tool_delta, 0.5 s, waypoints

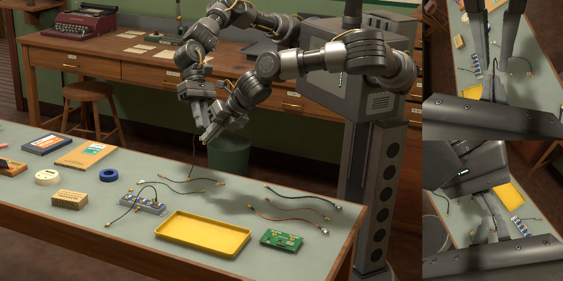R -12 615 1541, 21 79 -57, -74 -26 -63, 17. L 0 647 1510, -60 79 16, 73 45 52, 3. Camera 849, 1 40 92, 100 -2 0

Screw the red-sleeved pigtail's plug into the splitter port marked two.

R472474453493509513509 L504492506505500488497
